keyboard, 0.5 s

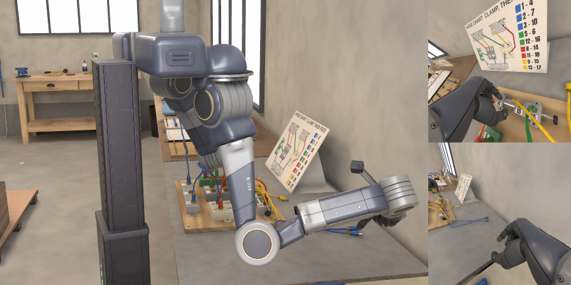R 371 482 1086, -32 81 48, 70 -14 70, 14, tips 15 27 124, 15 67 125, 6 44 74, -10 41 66, -22 39 60. L 117 533 1840, 5 100 -5, -60 -1 -80, 14, tips 15 -26 124, 15 -67 125, 6 -43 74, -10 -40 66, -21 -40 58. Base. Camera 1524, 0 25 97, 100 1 0

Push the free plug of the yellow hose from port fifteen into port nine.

R> d43 r23 w71 k16 q7 l16 x1 L> a8 r94 s10 i1 e5 x1 little 0 1 1
